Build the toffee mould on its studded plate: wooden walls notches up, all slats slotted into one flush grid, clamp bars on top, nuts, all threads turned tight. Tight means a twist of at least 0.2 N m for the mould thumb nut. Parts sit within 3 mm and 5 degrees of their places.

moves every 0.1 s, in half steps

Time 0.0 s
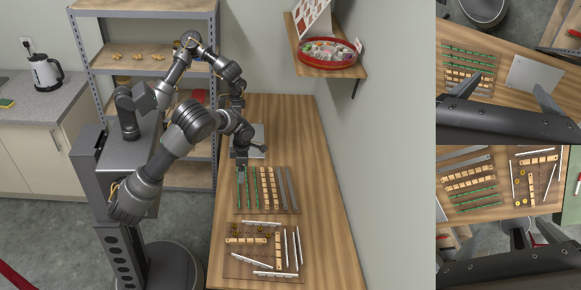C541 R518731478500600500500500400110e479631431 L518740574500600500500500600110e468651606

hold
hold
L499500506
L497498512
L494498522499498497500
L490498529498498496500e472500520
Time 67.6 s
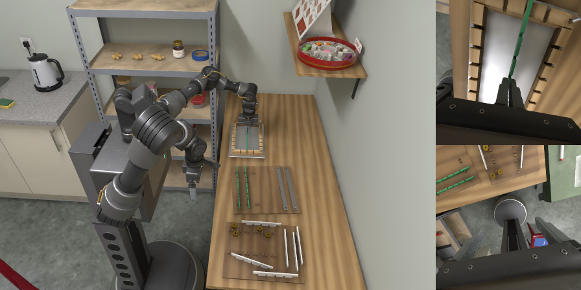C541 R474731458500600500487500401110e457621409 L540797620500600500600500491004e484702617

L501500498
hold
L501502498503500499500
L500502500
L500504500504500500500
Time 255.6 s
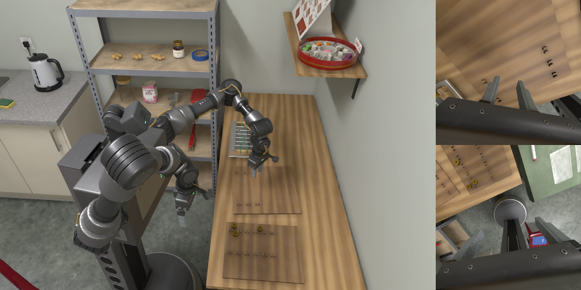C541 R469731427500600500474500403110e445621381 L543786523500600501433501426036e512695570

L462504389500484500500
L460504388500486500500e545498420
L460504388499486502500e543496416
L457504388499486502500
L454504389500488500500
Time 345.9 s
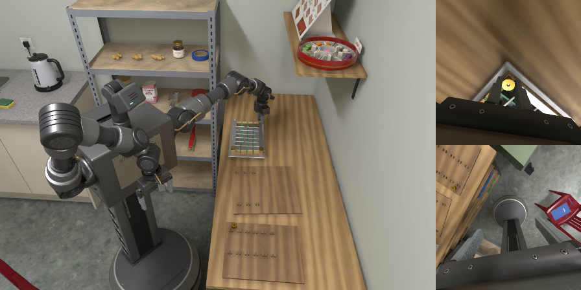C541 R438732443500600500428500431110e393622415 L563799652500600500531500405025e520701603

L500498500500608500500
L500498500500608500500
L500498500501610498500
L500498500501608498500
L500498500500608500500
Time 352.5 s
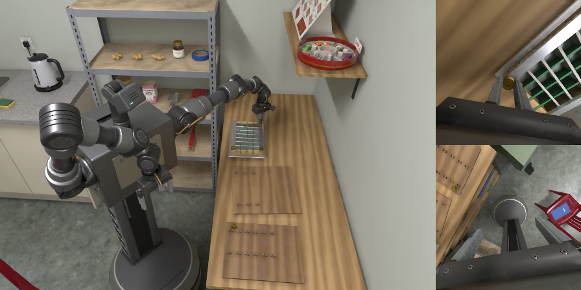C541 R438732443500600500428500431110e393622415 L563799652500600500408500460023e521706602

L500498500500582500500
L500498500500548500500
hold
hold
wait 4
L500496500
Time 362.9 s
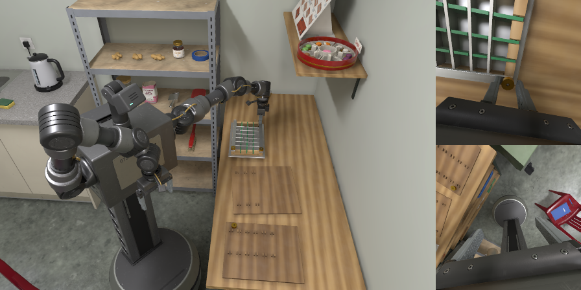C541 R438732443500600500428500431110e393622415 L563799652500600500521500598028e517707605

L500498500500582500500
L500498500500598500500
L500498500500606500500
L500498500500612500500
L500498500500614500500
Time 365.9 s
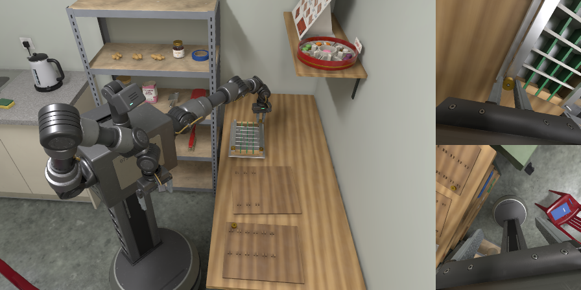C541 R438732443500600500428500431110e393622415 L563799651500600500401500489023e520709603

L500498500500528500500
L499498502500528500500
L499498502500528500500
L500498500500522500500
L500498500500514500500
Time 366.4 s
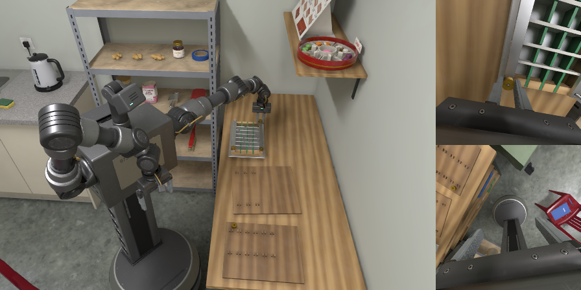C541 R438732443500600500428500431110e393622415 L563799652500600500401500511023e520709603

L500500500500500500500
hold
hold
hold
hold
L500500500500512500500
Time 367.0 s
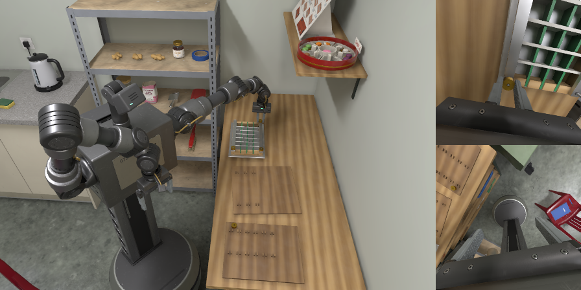C541 R438732443500600500428500431110e393622415 L563799652500600500401500512023e520709603

L500500500500528500500
L500500500500538500500
L500500500500538500500
L498500499500526500500
hold
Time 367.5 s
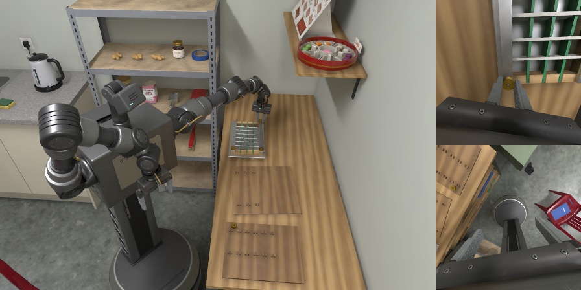C541 R438732443500600500428500431110e393622415 L563799652500600500406500535023e520709603

hold
hold
L498500499500502500513
hold
hold
L500498500500502500500
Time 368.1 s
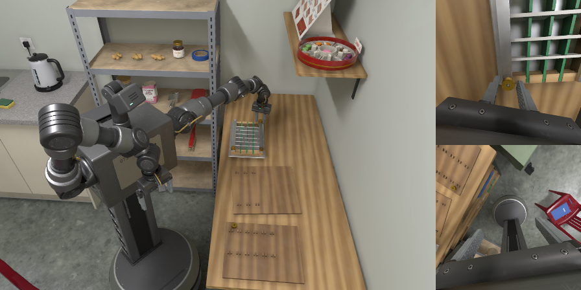C541 R438732443500600500428500431110e393622415 L563799651500600500407500537036e520709603

hold
hold
L500492500500494500500
L500480500500482500500
L500470500500462500500e504474498
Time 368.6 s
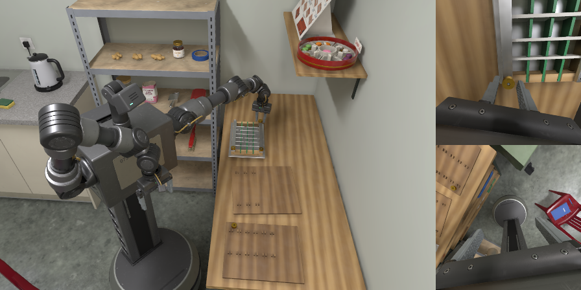C541 R438732443500600500428500431110e393622415 L563798652500600500405500532036e520708603

L498468499500442500500e506466494
L498472499500422500500
L500474500500404500500
L500478500500394500500
L498482499500392500500
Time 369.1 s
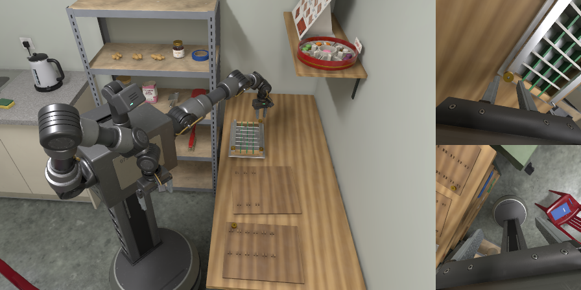C541 R438732443500600500428500431110e393623415 L563791652500600500407500462036e521699602

L498488499500394500500
L499490497500394500500
L497494493500392500500
L492496490500392500500
L489498484500392500500
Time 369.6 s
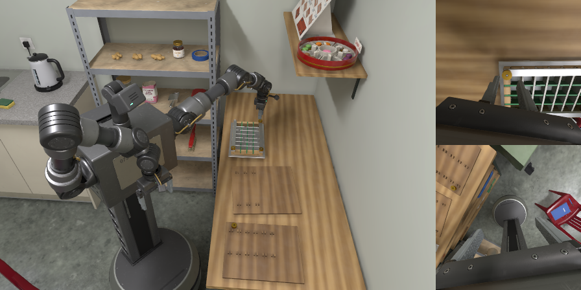C541 R438732443500600500428500431110e393623415 L562789650500600500477500403036e519691602

L484498479500392500500
L482498475502392501500
L480498474500392500500
L482498475500392500500
L484500476499392502500
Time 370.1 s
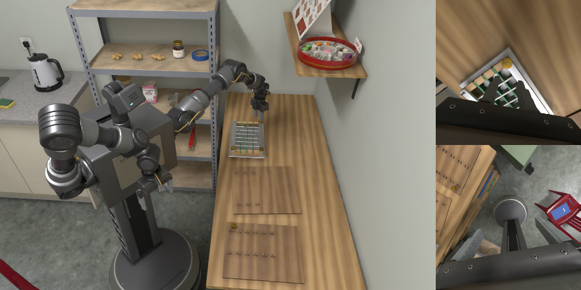C541 R438732443500600500428500431110e393623415 L558788645501600500567500426036e515683603

L486500480499402502500
L489500487500418500500
L493500491500444500500
hold
L498498499500494500500
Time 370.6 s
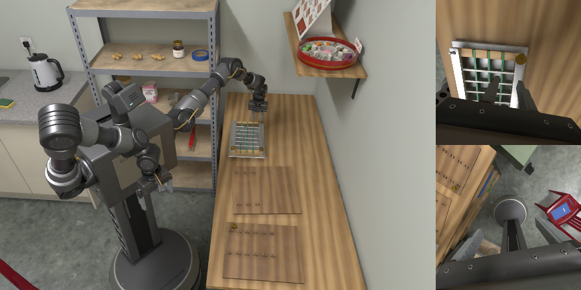C541 R438732443500600500428500431110e393623415 L556788641500600500598500478036e511681606

L500498500
hold
L500500500
Le492508509
Le484516519
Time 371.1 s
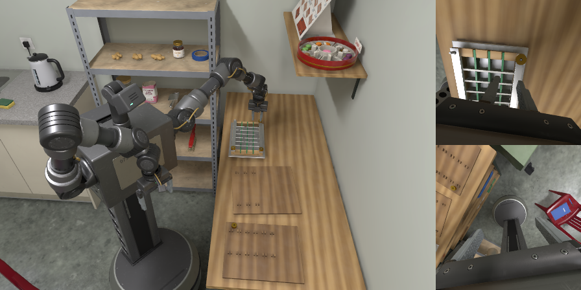C541 R438732443500600500428500431110e393623415 L556788641500600500598500478036e511682606

Le483520520
Le484520519
Le487524518
Le488528516
Le489530514
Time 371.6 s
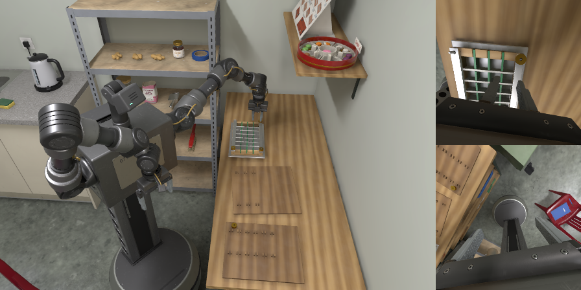C541 R438732443500600500428500431110e393622415 L556788641500600500598500478036e507686611

Le484536519
Le482546522
Le487546518
Le495532509
Le496534507
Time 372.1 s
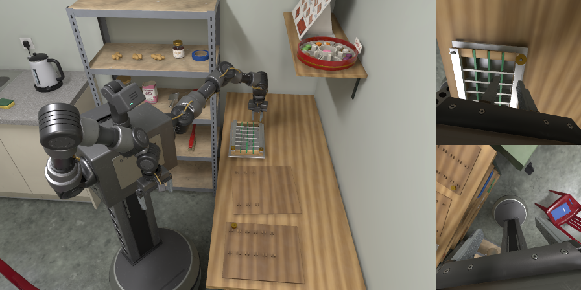C541 R438732443500600500428500431110e393622415 L556789641500600500598500478036e503695615

Le498524503
Le498518503
hold
hold
hold
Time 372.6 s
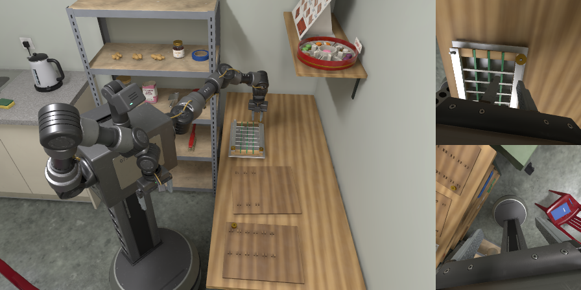C541 R438731443500600500428500431110e393622415 L556788641500600500598500478036e503698615

L497496477500498500500
L494490452
L490490427499494497500
L489494409500492496500
L488498395499490495500e467492516
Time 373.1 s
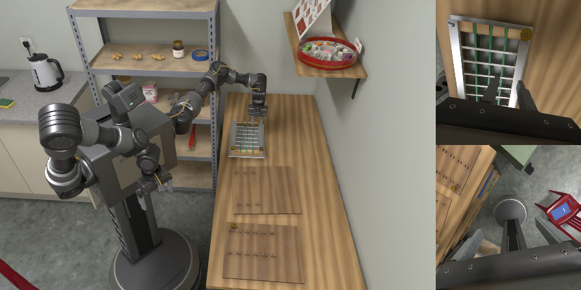C541 R438732443500600500428500431110e393622415 L554787626502600500598498482036e496696619

L486500387498488496500e482490508
L484500383497486498500
L485500381497486501500e508490495
L485500381496484502500
L485500381495484501500
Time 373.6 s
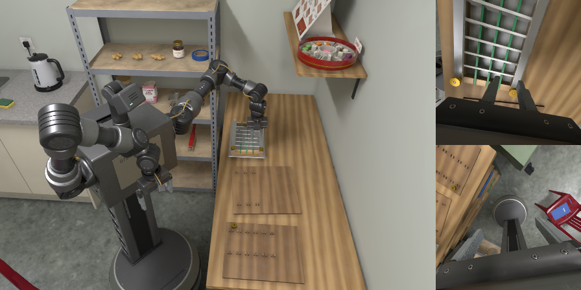C541 R438732443500600500428500431110e393623415 L551787599504600499600496494036e496694619

L486500382496484500500e534504483
L485500384495484501500e542498476
L484500383495482501500e546508474
L484500383495482501500
L485500384495484501500
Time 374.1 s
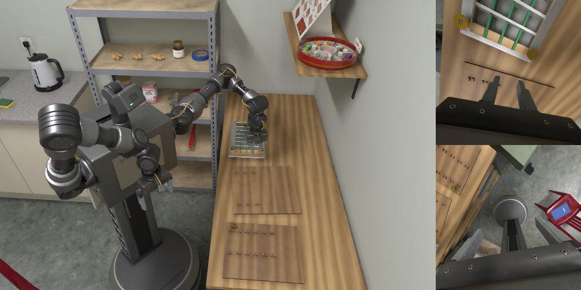C541 R438732443500600500428500431110e393623415 L547787569504600496600496509036e506697613

L484500383495484504500
L485502381495484504500
L484502383495484504500
L484500383497486505500
L484498386499488506500
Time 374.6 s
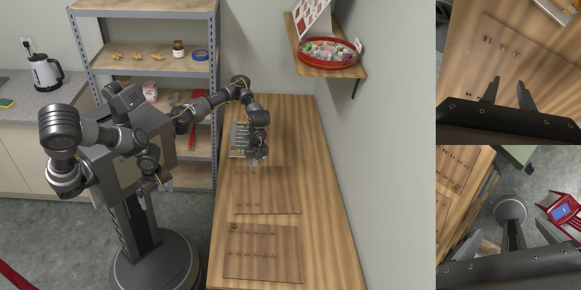C541 R438732443500600500428500431110e393623415 L543787536501600493597501523036e524705599

L486500406501492505500
Re500498500 L488502426503494502500e552514428
L492500439504494500500e544496433
Re504498500 L493498438506496501500e544484426
L489500433508498502500e547484414
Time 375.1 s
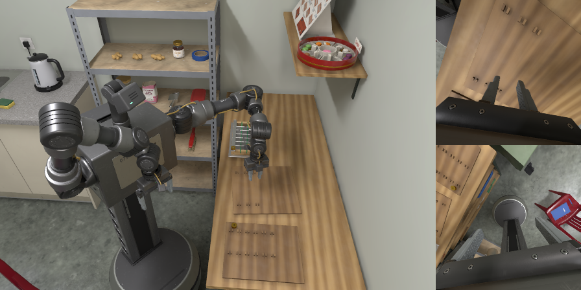C541 R438732443500600500428500431110e393622415 L541787518499600497596502528036e538708580

Re501502498 L491500429507500500500e543482409
Re501502498 L492500439505500499500e533482422
L493500456e520482442
Re495502501 L495498474e511486467
L498500485500500500500e507488481
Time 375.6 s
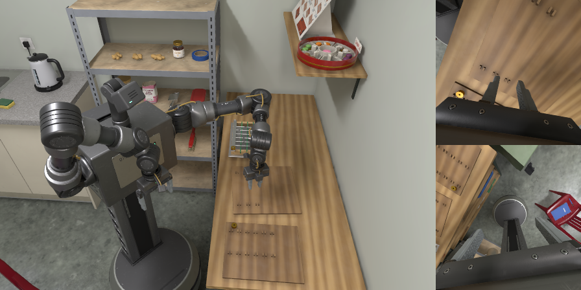C541 R438732443500600500428500431110e394621414 L539788505500600500596500528036e545704563

L499502495
hold
hold
hold
B500500502
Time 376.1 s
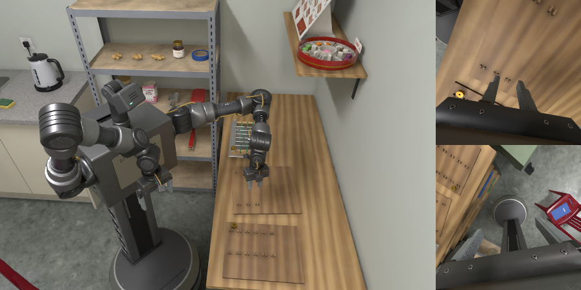C541 R438732443500600500428500431110e393622415 L539787505500600500596500528036e545703562

B500500509
B500500523
L499500502 B500500539
L500500504 B500500553
R502500504 L501500505 B500500564
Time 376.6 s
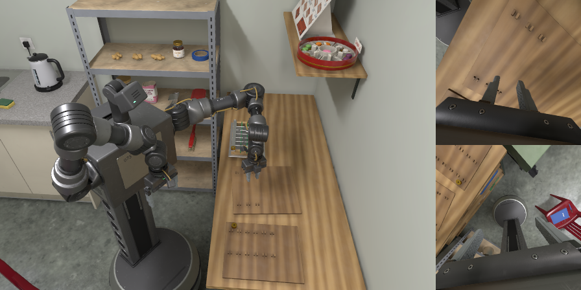C541 R445732448500600500437500423110e402622415 L538787522500600501592500540036e539703576

L500500504 B500500571
B500500576
B500500578
B500500575
B500500570
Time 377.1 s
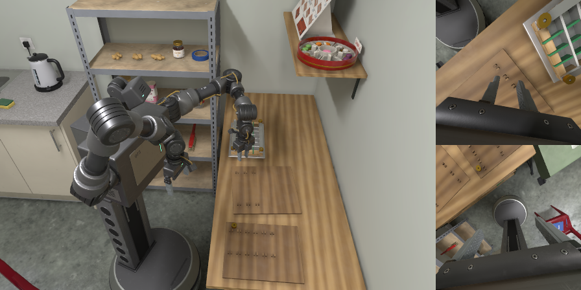C541 R458732464500600500460500409110e425622420 L527787560500600500578500562036e514703612

B500500563
B500500552
B500500539
B500500525
L502498497
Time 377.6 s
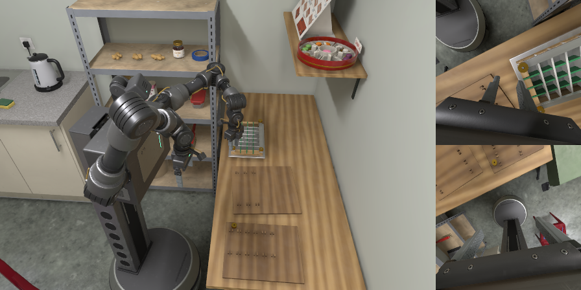C541 R462732473500600500474500404110e438622426 L517787579500600500568500573036e493703630

R499500497 L503498495
hold
hold
hold
hold
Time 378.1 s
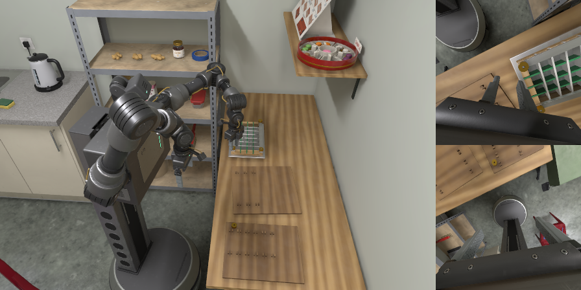C541 R462732473500600500473500404110e438622426 L517787578500600500568500573036e494703630

L498500476500504500500e518492481
L497500450500508500500e537480461
L497500419500512500500e558468434
L496502405500516500500e566456416
L496500393500522500500e570464398
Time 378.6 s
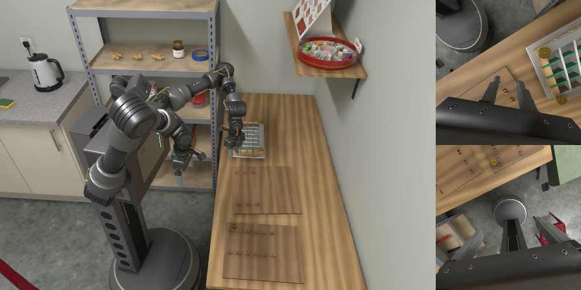C541 R462732473500600500473500404110e438622426 L517788561500600500575500566036e504697618

L495500388500526500500e566480393
L492502381500530500500e562494384
L494502380500532500500e554496386
L494502380498534499500e544498384
L495502379497534501500e535500383
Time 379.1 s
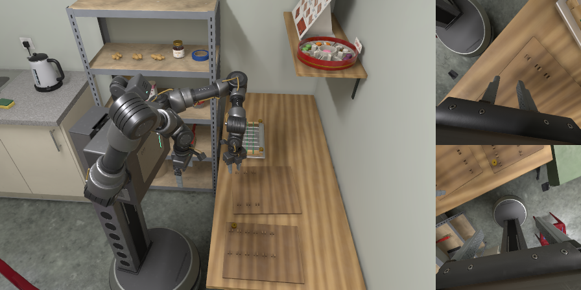C541 R462732473500600500473500404110e438622426 L516788531500600500590500543036e519694589

L494500380500534500500e528500379
L494500380500534500500e519498379
L493502382498532499500e510500382
L493502382498530499500
L494502380500530500500
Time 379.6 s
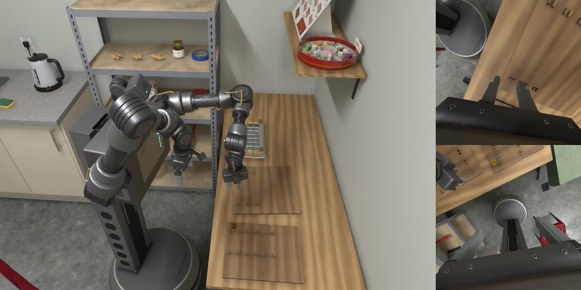C541 R462732473500600500473500404110e438622426 L515789500500600500599500516036e524694558

L495502383500528500500
L495502383498522499500
L494504385498518499500e474504391
L494512396e470508398
L496518414
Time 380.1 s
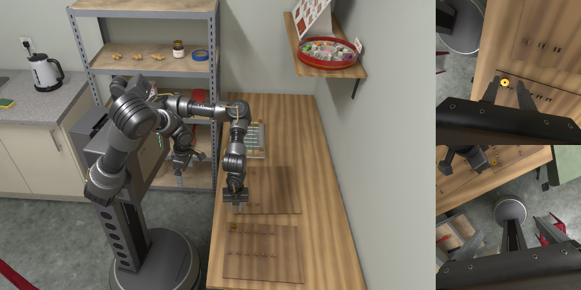C541 R462732473500600500473500404110e438622426 L514790472500600501600500500036e519696529

L498526441
L500528465
L500524484498502499500
L501518494
hold
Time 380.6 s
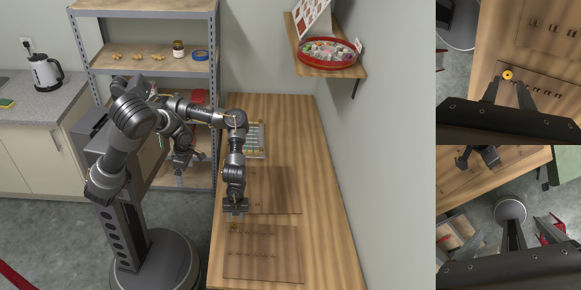C541 R462732473500600500473500404110e438622426 L514796465500600500600500499036e516701520

hold
hold
L498520499500496500500
L496540500
L496550500
L498546499500498500500
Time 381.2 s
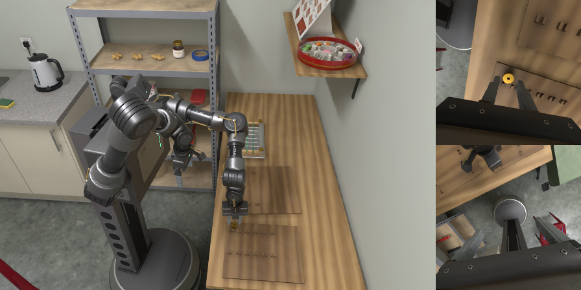C541 R462732473500600500473500404110e438622426 L513802464500600500600500501036e515706519

L500536500
L500522500
L500510500
hold
hold
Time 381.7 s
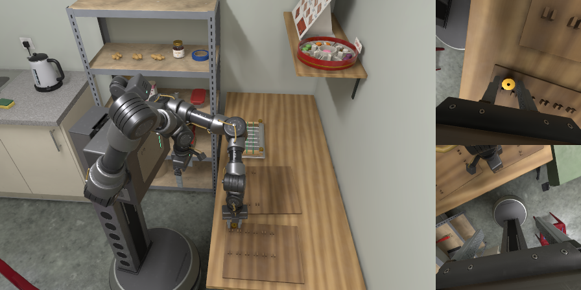C541 R462732473500600500473500404110e438622426 L513808464500600500600500502036e515711518

hold
L500498500500500500464
hold
hold
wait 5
L499486502
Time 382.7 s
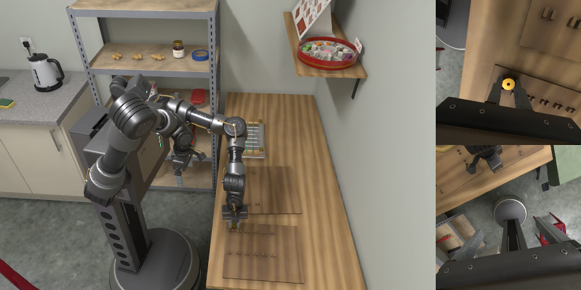C541 R462732473500600500473500404110e438622426 L513808464500600500600500502024e515710518

L500460500
Re500498500 L507432509500498500500e507446516
L512414526500496500500e513430533
L527420553500488500500
L543446588502478501500
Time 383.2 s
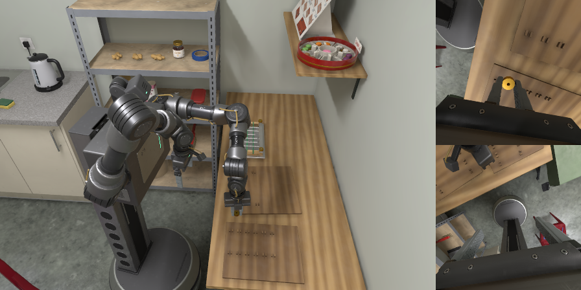C541 R462732473500600500473500404110e438622426 L517791472501600500600499508024e518698526

L554474613501470503500
L557492627499464502500
L553500627500460500500e522498623
L546502625503458499500e513498619
L542500625502454501500e505498621
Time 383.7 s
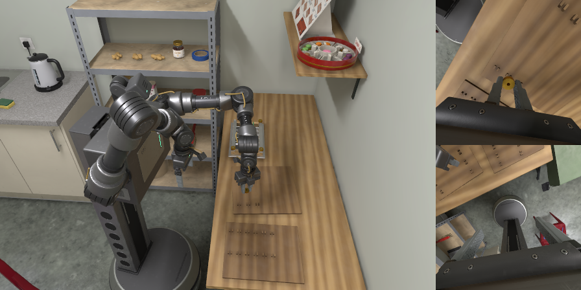C541 R462732473500600500473500404110e439622426 L530789504500600500591500541024e524696556

L540500628500452500500e496500621
L538498632500448500500e487480616
L532502633500446500500e479480613
L527498630500446500500
L524498631502446501500
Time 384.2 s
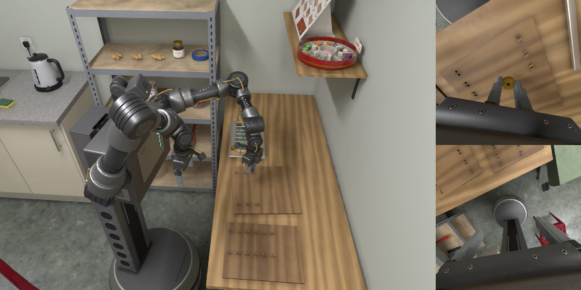C541 R462732473500600500473500404110e438622426 L538789537500600499563501578024e520694586

L521498633502444501500
L517500636503442499500
L512500635501444498500e449506602
L508500635500444500500e446502591
L505500633500446500500
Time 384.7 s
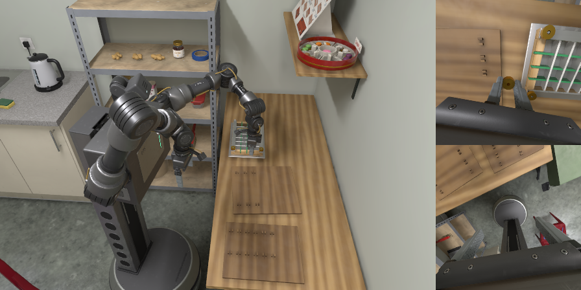C541 R462732473500600500473500404110e438622426 L541789572500600499518501598024e508696613

L500500633500448500500
L496498635503448499500
L492498635502450501500
L487500634500454500500
L485500635500456500500e437512555
